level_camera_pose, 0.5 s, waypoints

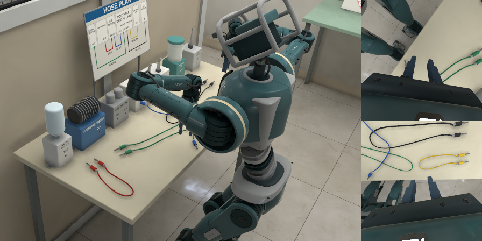R 284 950 1796, -6 100 2, 35 0 94, 31. L 107 1072 1446, -4 95 -30, -99 0 14, 30. Base. Camera 1977, 5 57 82, 100 -8 0
R571738699494600502535500594031 L527768611496595470401500514030 B500500500

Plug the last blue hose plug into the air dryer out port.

L538777625508594466403500475030
